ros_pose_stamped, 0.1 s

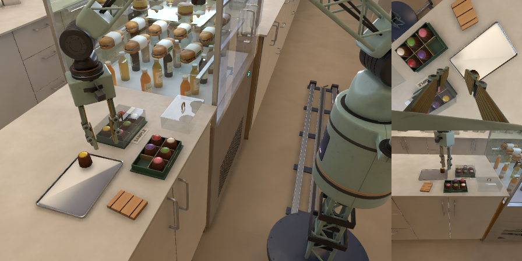R 840 377 105, -2 -1 -100, 68 73 -2, 54. Base. Camera 282 1014 748, 27 -74 -61, -94 -35 1
pose: {position: {x: 0.8402, y: 0.3774, z: 0.1045}, orientation: {x: -0.364, y: -0.931, z: 0.007, w: 0.006}}
gripper: {position: 0.0538}
base: {forward: 0.0000, left: 0.0000, turn_left: 0.000}

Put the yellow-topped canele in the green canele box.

pose: {position: {x: 0.8866, y: 0.4076, z: 0.1005}, orientation: {x: -0.364, y: -0.931, z: -0.001, w: -0.001}}
base: {forward: 0.0000, left: -0.0001, turn_left: 0.000}
